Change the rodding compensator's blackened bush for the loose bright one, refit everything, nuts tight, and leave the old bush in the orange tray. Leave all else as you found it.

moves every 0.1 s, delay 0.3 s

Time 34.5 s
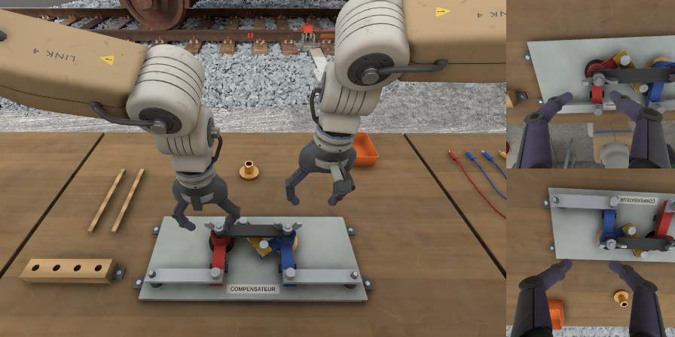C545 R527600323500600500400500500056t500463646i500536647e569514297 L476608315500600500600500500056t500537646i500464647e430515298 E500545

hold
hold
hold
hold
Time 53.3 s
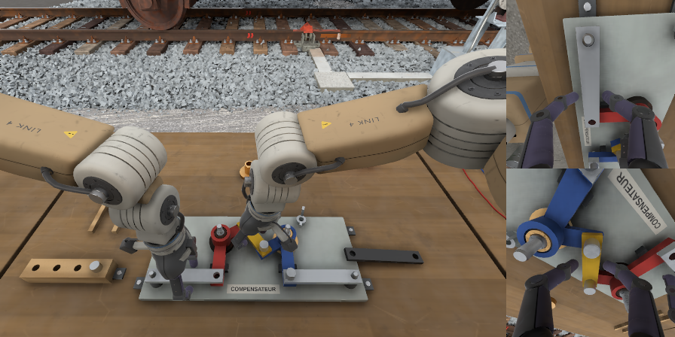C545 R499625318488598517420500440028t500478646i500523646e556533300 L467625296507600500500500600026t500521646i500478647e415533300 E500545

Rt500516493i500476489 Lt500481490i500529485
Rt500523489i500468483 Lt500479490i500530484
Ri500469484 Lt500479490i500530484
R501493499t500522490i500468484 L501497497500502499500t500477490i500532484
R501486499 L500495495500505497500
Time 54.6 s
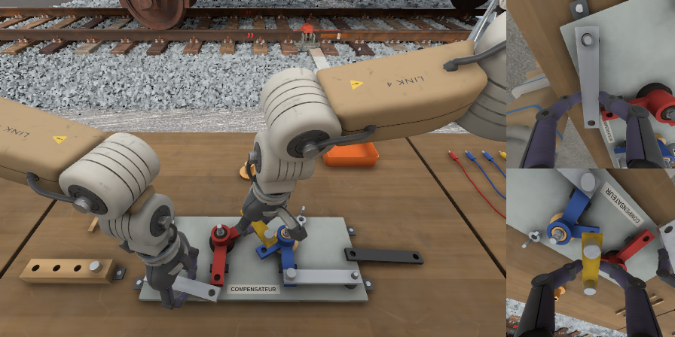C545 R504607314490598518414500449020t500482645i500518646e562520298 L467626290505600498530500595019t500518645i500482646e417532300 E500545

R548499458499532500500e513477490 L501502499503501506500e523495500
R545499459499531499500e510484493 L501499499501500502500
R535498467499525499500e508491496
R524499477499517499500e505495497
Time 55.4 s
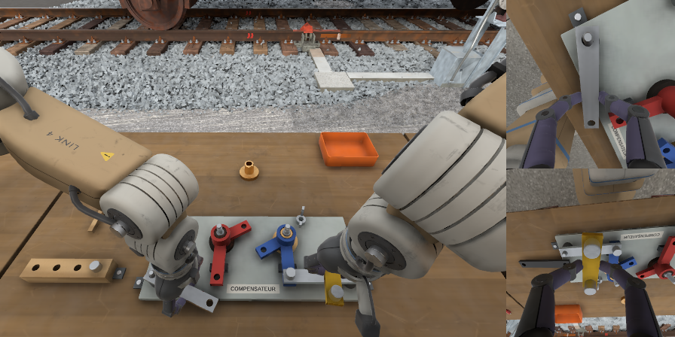C545 R533604289503598521401500515019t500482645i500518646e570505293 L466628289492600503536500593019t500518645i500482646e429530302 E500545

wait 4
R499498498
hold
hold
hold
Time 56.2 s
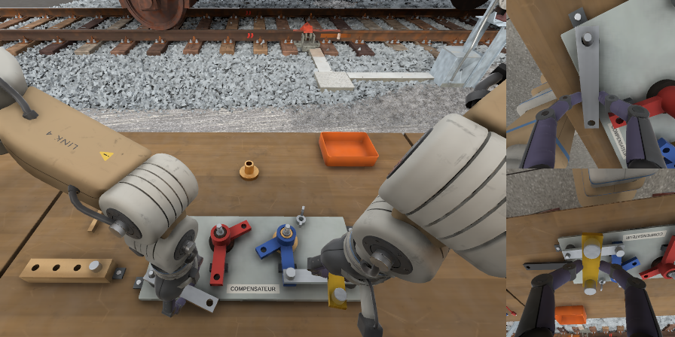C545 R534604288504598521401500517019t500482645i500518646e570505293 L466627289492600503536500593019t500518645i500482646e429530301 E500545

Lt500486495i500521492
Lt500498499i500504499
L500498499t500502500i500498500
L501496500500499500500t500504500i500496500
L504490506500494499500t500507500i500492500
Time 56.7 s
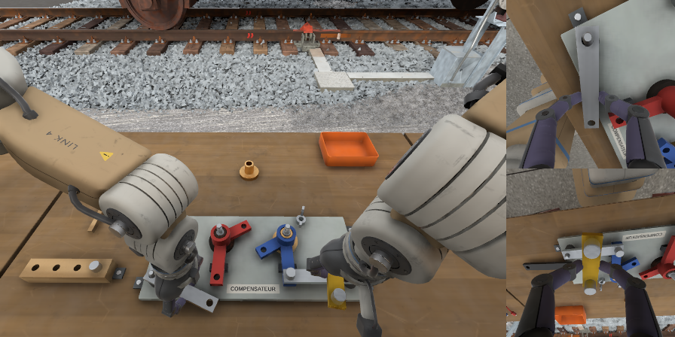C545 R534604288504598521401500517019t500482645i500518646e569505293 L466627289492600503536500593020t500518646i500481646e429530301 E500545

L507482515500487497500t500519500i500480499
L513469528499476494500t500516500i500483499
L517460539499467491500t500511500i500489500
L520466545500462490500
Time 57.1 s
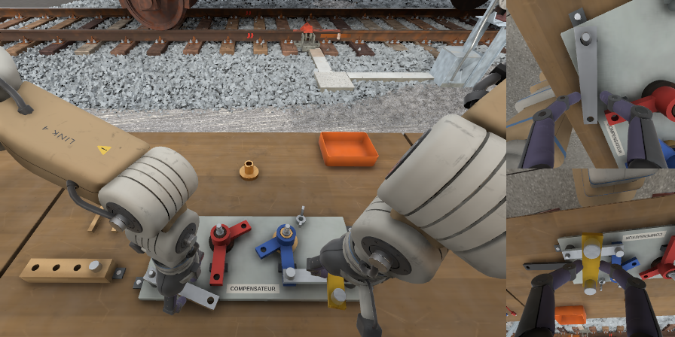C545 R534604288504598521401500517019t500482645i500518646e569505293 L468624293494600502527500596038t500527646i500473647e427528301 E500545

L520484544501463490500
L518508537502468492500
L515524529503474493500
L508528516503485496500
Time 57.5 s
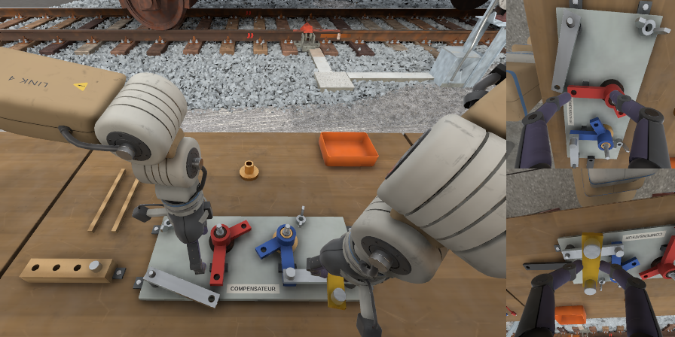C545 R534604288504598521401500517019t500482645i500518646e569505293 L476612310507600501477500597060t500538646i500462647e422524300 E500545

L503523505502494498500e505515502
L500512499
hold
hold
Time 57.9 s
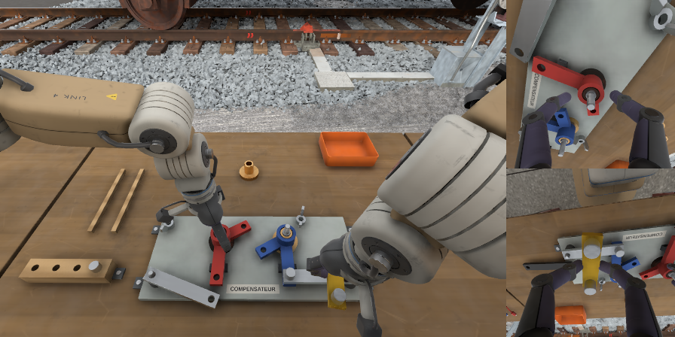C545 R534604288504598521401500517019t500482645i500518646e569505293 L480622319512599506453500588060t500538646i500462647e424532301 E500545

hold
Lt500488500i500512500
hold
Lt500488500i500512500
Lt500498499i500503499
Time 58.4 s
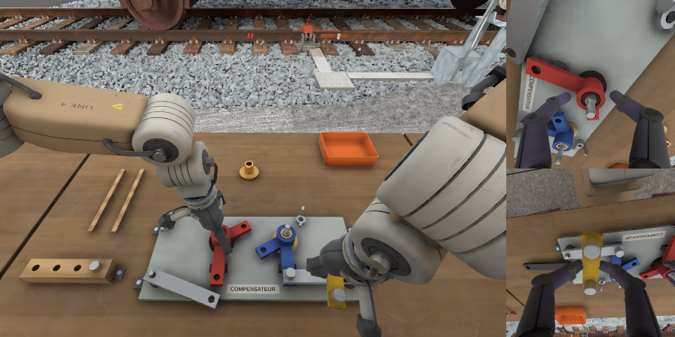C545 R534604288504598521401500517019t500482645i500518646e569505293 L480623319512599506453500589060t500538646i500462647e424532302 E500545

Lt500491497i500513496
Lt500482494i500526491
Lt500476491i500533486
Li500532487
L500494499t500475491i500534486
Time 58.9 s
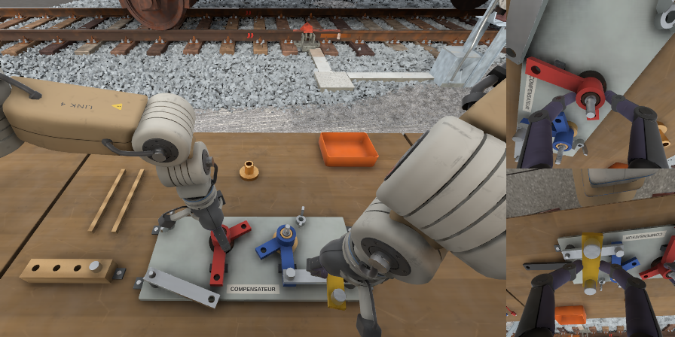C545 R534604288504598521401500517019t500482645i500518646e569505293 L480623319512599506454500589040t500529646i500472646e424532302 E500545

L500486499
L501475499t500476492
R500498498 L500467498t500477492i500535485
L500461498
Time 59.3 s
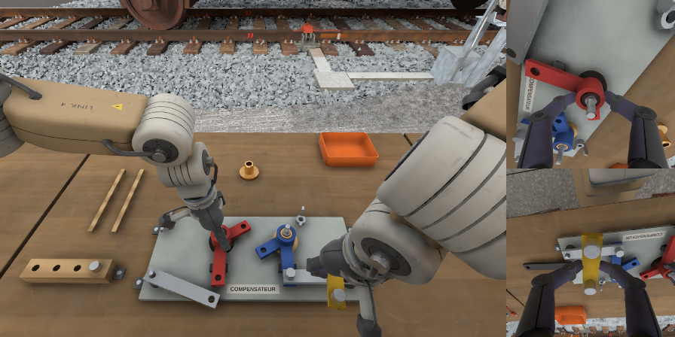C545 R534604288504598521401500517019t500482645i500518646e569505293 L480622319512599506454500589037t500526645i500473646e424531301 E500545

L500461499
L498470500
L493482503
L481495509
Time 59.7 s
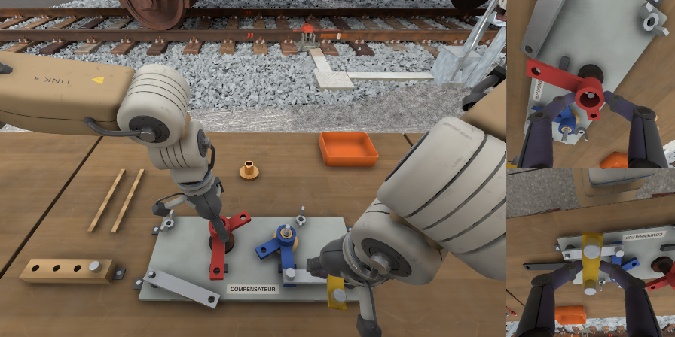C545 R534604288504598521401500517019t500482645i500518646e569505293 L480611318512599507454500589037t500526645i500472646e423525300 E500545

L464505518
L457519521
L463535518
L476541511
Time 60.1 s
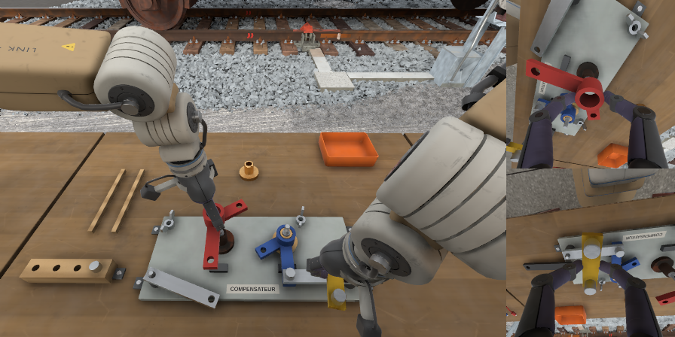C545 R534604288504598521401500517019t500482645i500518646e569505293 L475604322512599507454500589037t500526645i500472646e416521299 E500545

L490535504e500522503
L499524500e503515503
L501517498e504510502
L501509498
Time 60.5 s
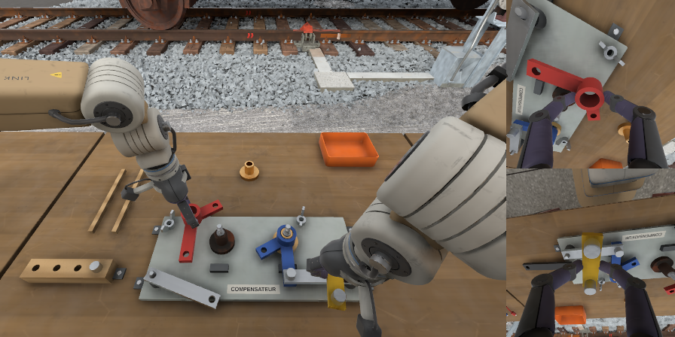C545 R534604288504598521401500517019t500482645i500518646e570505293 L462619328512599506454500589037t500526645i500472646e410531299 E500545

hold
L500498499
hold
hold
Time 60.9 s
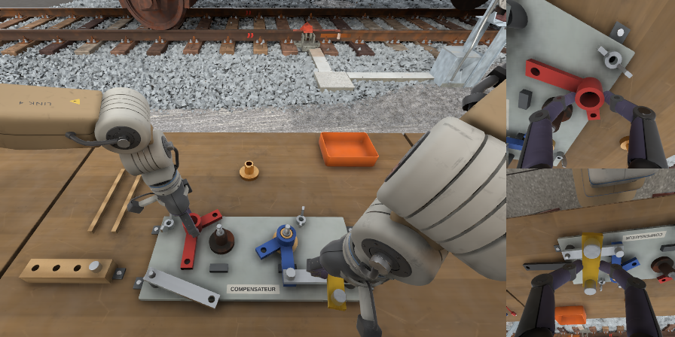C545 R534604288504598521401500517019t500482645i500518646e569505293 L461626328512599506454500589037t500526645i500472646e411533299 E500545

L501499499t500488497i500519495
L501498499t500499500i500500501
Lt500502500i500498500
L500496498t500504500i500496500
L501490498t500509499i500492499
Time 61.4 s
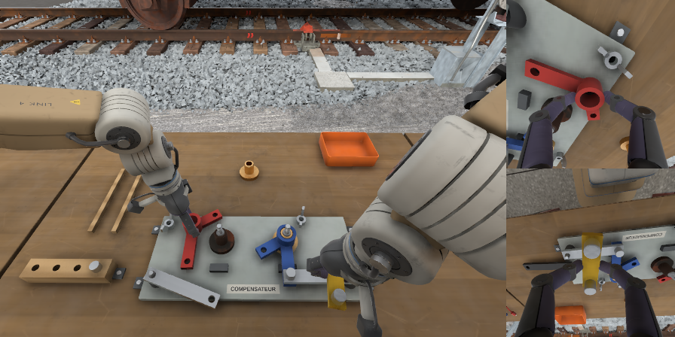C545 R534604288504598521401500517019t500482645i500518646e569505293 L462626329513599506454500589038t500526646i500472646e411534299 E500545

L503483497501502499500t500510500i500492500
L512477492503509494500t500507500i500495500
L522477486505518488500
L530490481505525483500
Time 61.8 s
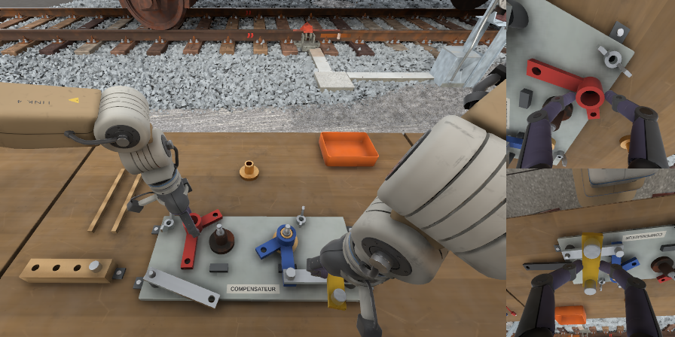C545 R534604288504598521401500517019t500482645i500518646e569505293 L462623329513599507454500589050t500533646i500466647e410531299 E500545

L534507479504528480500
L529517483503524483500
L519518489502516488500
L510512493501508493500
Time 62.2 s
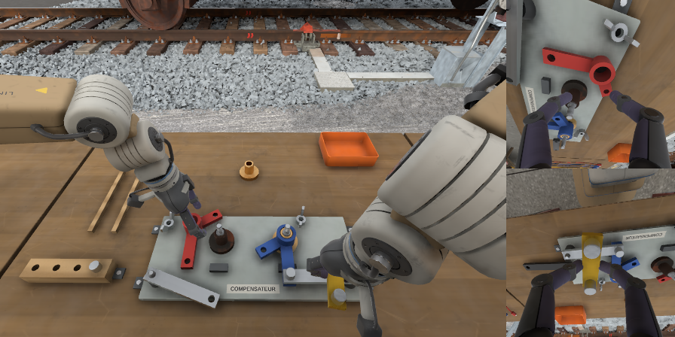C545 R534604288504598521401500517019t500482645i500518646e569505293 L470617324529596508475500597058t500538646i500463647e404531297 E500545

L504505496500503497500
hold
L500499499
Lt500494500i500506500
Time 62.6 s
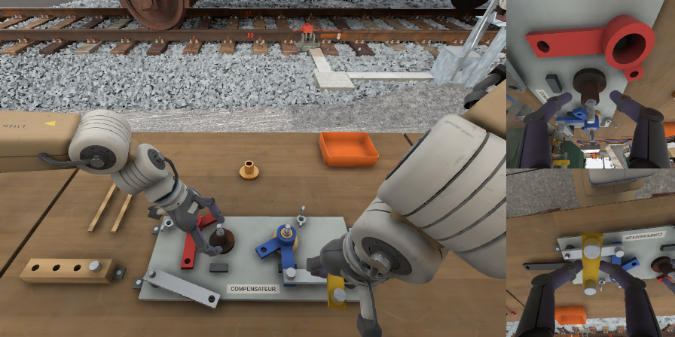C545 R534604288504598521401500517019t500482645i500518646e570505293 L480624319547588501500499600058t500538646i500463647e401541296 E500545

Lt500488500i500512500
Lt500488500i500512500
Lt500488500i500512500
Lt500488500i500512500
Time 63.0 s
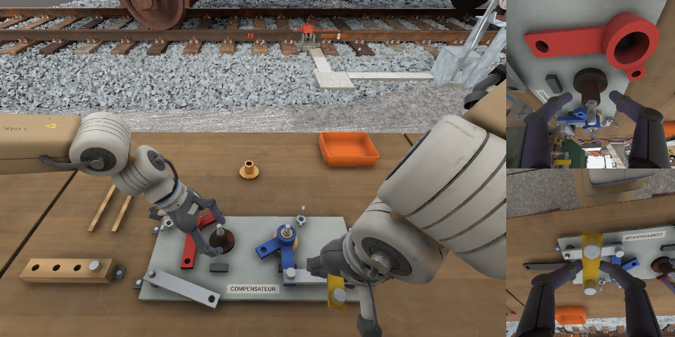C545 R534604288504598521401500517019t500482645i500518646e569505293 L480624319547588500501499600049t500533646i500467647e401541296 E500545

Lt500497500i500502499
Lt500494498i500510497
Lt500487494i500522490
Lt500478490i500533484
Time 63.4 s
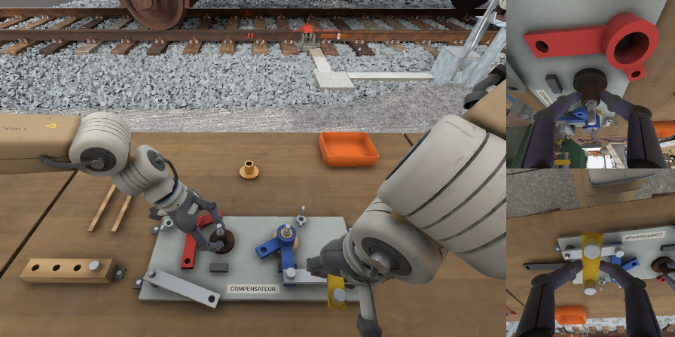C545 R534604288504598521401500517019t500482645i500518646e569505293 L480624319547588500500499600026t500521646i500479647e401541296 E500545

Li500532484
L501497499t500480492i500529487
L501491499t500487496i500520493
L501483499t500491497i500514495
L500474498t500488496i500518494
L500466498t500485494i500522491
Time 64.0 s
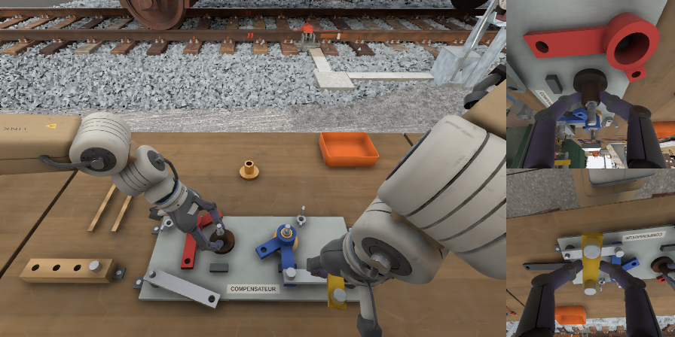C545 R534604288504598521401500517019t500482645i500518646e570505293 L480624319547588500500500600022t500520645i500481646e401541296 E500545

L501463499t500483493i500525489e499476498
L501464499t500481492i500528487
L501470499t500479491i500531485
L500479499t500478490i500532484
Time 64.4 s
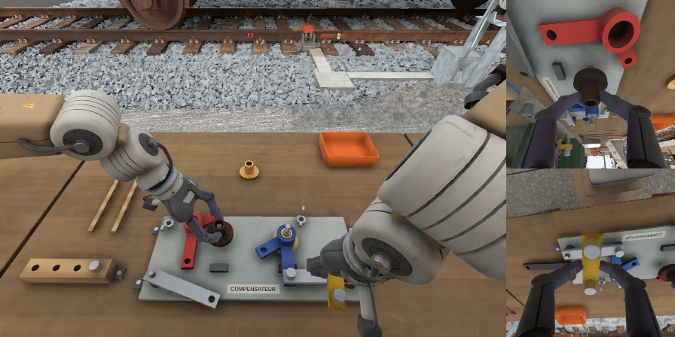C545 R534604288504598521401500517019t500482645i500518646e570505293 L480613318547588500500499600023t500520646i500481646e399535296 E500545

L500488499t500477490i500533484
hold
hold
hold
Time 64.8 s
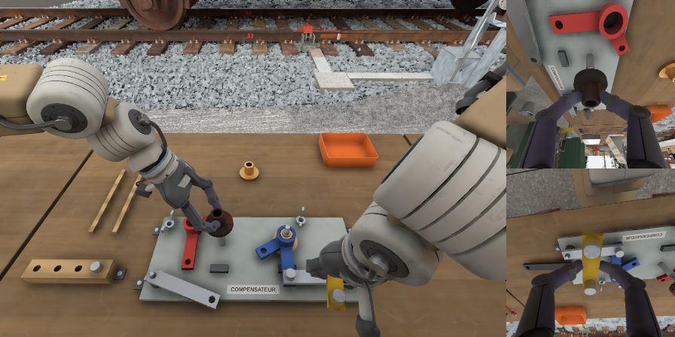C545 R534605288504598521401500517019t500482645i500518646e569506294 L480604319547588500500499600022t500520645i500481646e399529295 E500545

hold
hold
L501498498
hold
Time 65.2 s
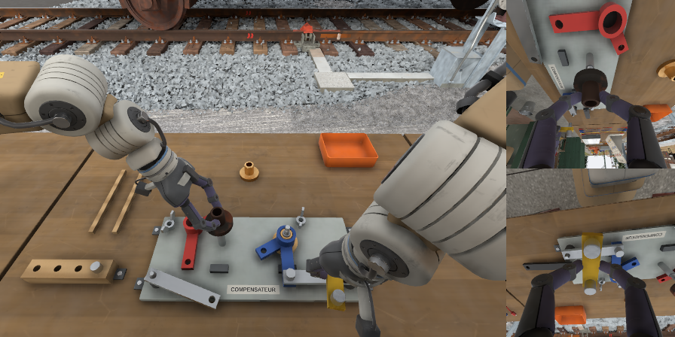C545 R534605288504598521401500517019t500482645i500518646e569506293 L480604319547588500500500600022t500520645i500481646e399528295 E500545

hold
hold
B500499497
B501495489
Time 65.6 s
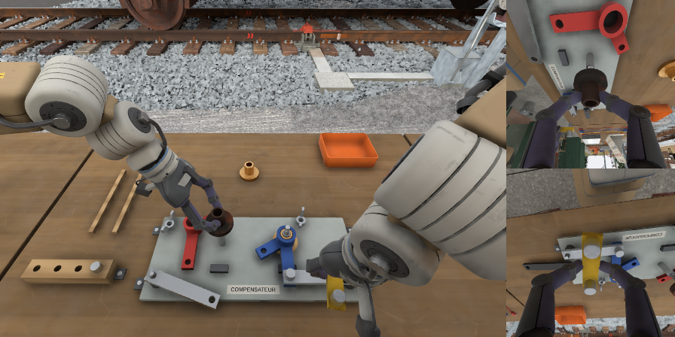C545 R534605288504598521401500517019t500482645i500518646e569506293 L480604319547588500500500600022t500520645i500481646e399528295 E500545

L501497499 B503490476
B504484463
B505479452
B505475443
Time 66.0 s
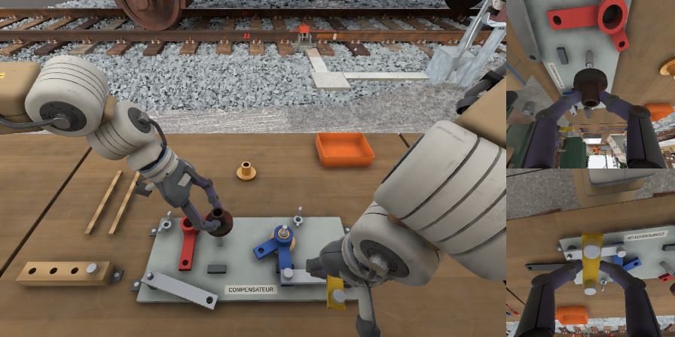C545 R534605288504598521401500517019t500482645i500518646e569506294 L480604319547588500500500600022t500520645i500481646e399528294 E500545

B506471433
B506468426
B507466422
B507465420
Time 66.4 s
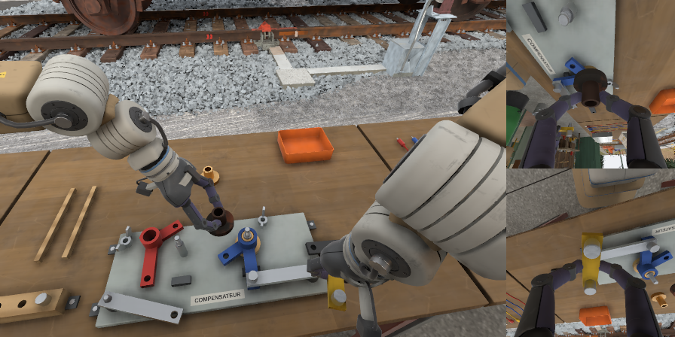C545 R534605288504598521401500517019t500482645i500518646e567506295 L480604319547588500500500600022t500520645i500481646e397528292 E500545

B507465420
B506467424
B506468427
B506471433
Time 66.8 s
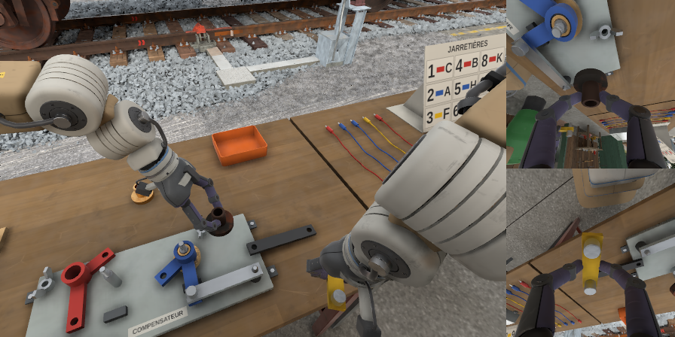C546 R534605288503598521401500517019t500482645i500518646e569506293 L480604318547588500501500600022t500520645i500481646e399528294 E500545

B506475442
B505480453
B503485464
B502490477
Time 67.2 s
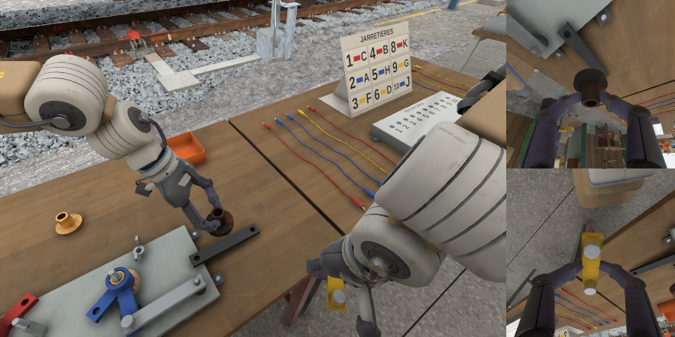C545 R533605288503598521401500517019t500482645i500518646e568506293 L480604318547588500500500600022t500520645i500481646e398528294 E500545

hold
hold
hold
hold
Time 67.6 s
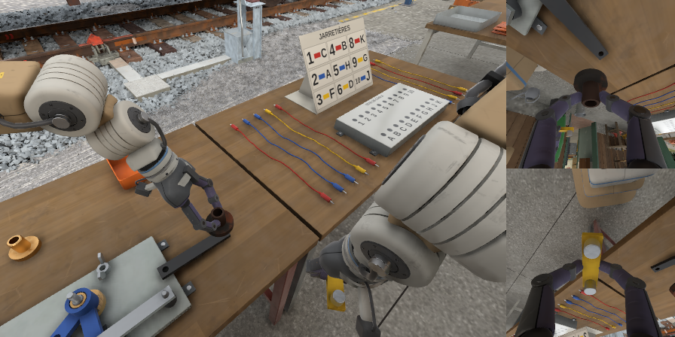C545 R533605288503598521401500517019t500482645i500518646e568506293 L480604318547588500500500600022t500520645i500481646e398528295 E500545

hold
hold
L493497505500495500500
L482497514500488500500
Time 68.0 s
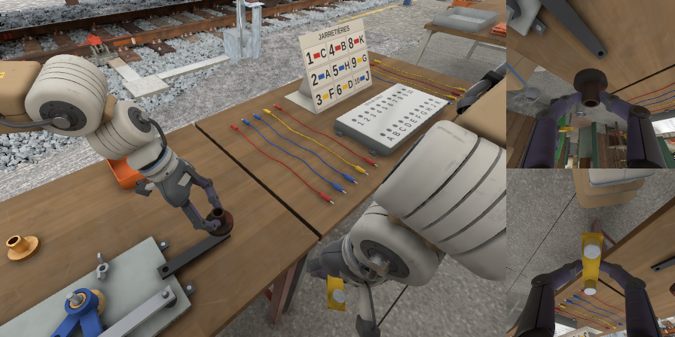C545 R534605288504598521401500517019t500482645i500518646e569506293 L480604319547588500500500600022t500520645i500481646e399528295 E500545

L468498526500478500500
L457498535500471500500
L451498540500466500500
L450497542500465500500
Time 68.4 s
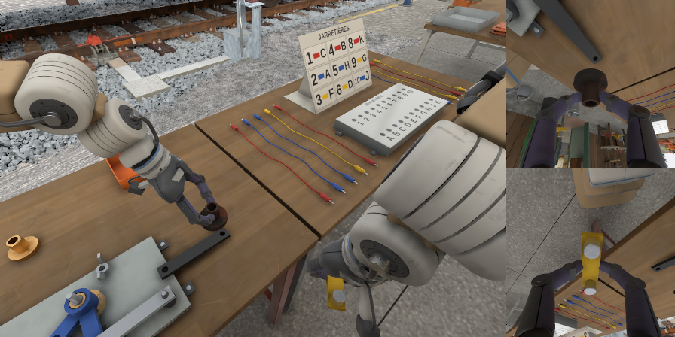C545 R534605288504598521401500517019t500482645i500518646e569506294 L473604325546588508484500599021t500519645i500481646e394529292 E500545

L452497542500465500500
L451497543500465500500
L451498543501465500500e500501500
L451497543501464500500e504499503
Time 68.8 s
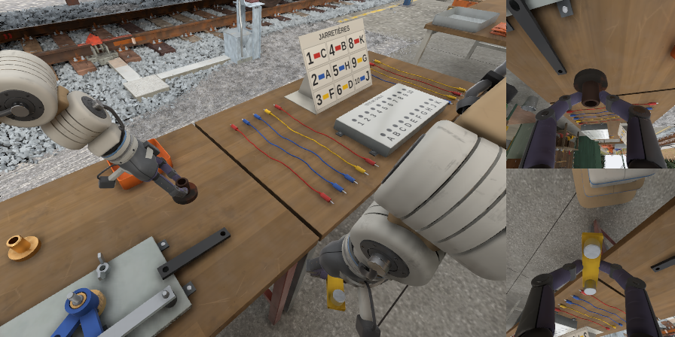C545 R534605288504598521401500517019t500482645i500518646e569506294 L452604343538588528439501579021t500519645i500481646e386531287 E500545

L452497543501464500500e512500509
L453499543501465501500e518503513
L455509543501466501500e526509518
L457517541501467500500e533515521
